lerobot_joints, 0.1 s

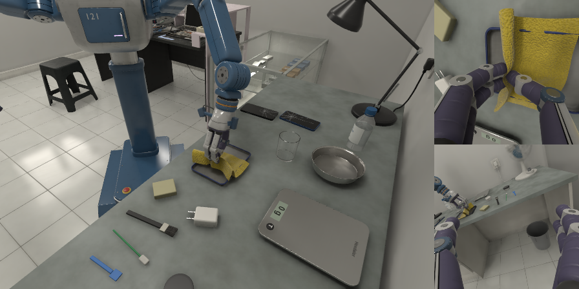R joints 128 61 101 69 -55 -50, 576 -310 950, 68 72 -11, 64 -67 -37, 126, tips 0 -75 146, 12 74 147, -12 74 147. L joints 115 19 64 14 -41 -72, 688 327 852, 22 -22 -95, -68 67 -31, 0, tips 0 8 145, 12 -7 145, -12 -7 146. Torso joints 706. Camera 1218 226 1316, -77 15 -61, 18 98 2
{"right_j1.pos": 128.5, "right_j2.pos": 60.8, "right_j3.pos": 101.1, "right_j4.pos": 69.2, "right_j5.pos": -55.1, "right_j6.pos": -49.6, "right_grip.pos": 100, "right_thumb_x.pos": 0.0, "right_thumb_y.pos": -74.9, "right_thumb_z.pos": 145.6, "right_index_x.pos": 11.5, "right_index_y.pos": 73.7, "right_index_z.pos": 146.7, "right_middle_x.pos": -11.5, "right_middle_y.pos": 73.7, "right_middle_z.pos": 146.7, "left_j1.pos": 114.8, "left_j2.pos": 18.5, "left_j3.pos": 64.3, "left_j4.pos": 13.6, "left_j5.pos": -40.8, "left_j6.pos": -72.1, "left_grip.pos": 0, "left_thumb_x.pos": 0.0, "left_thumb_y.pos": 8.2, "left_thumb_z.pos": 144.8, "left_index_x.pos": 11.5, "left_index_y.pos": -6.7, "left_index_z.pos": 145.5, "left_middle_x.pos": -11.5, "left_middle_y.pos": -6.6, "left_middle_z.pos": 146.1, "t1.pos": 706.2}

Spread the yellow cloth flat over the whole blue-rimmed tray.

{"right_j1.pos": 128.4, "right_j2.pos": 60.8, "right_j3.pos": 101.2, "right_j4.pos": 69.3, "right_j5.pos": -55.2, "right_j6.pos": -49.7, "right_grip.pos": 100, "right_thumb_x.pos": 0.0, "right_thumb_y.pos": -74.9, "right_thumb_z.pos": 145.6, "right_index_x.pos": 11.5, "right_index_y.pos": 73.6, "right_index_z.pos": 146.8, "right_middle_x.pos": -11.5, "right_middle_y.pos": 73.6, "right_middle_z.pos": 146.8, "left_j1.pos": 113.1, "left_j2.pos": 18.1, "left_j3.pos": 63.4, "left_j4.pos": 12.9, "left_j5.pos": -40.2, "left_j6.pos": -71.6, "left_grip.pos": 0, "left_thumb_x.pos": 0.0, "left_thumb_y.pos": 8.1, "left_thumb_z.pos": 144.5, "left_index_x.pos": 11.5, "left_index_y.pos": -5.8, "left_index_z.pos": 145.5, "left_middle_x.pos": -11.5, "left_middle_y.pos": -5.8, "left_middle_z.pos": 145.8, "t1.pos": 706.2}
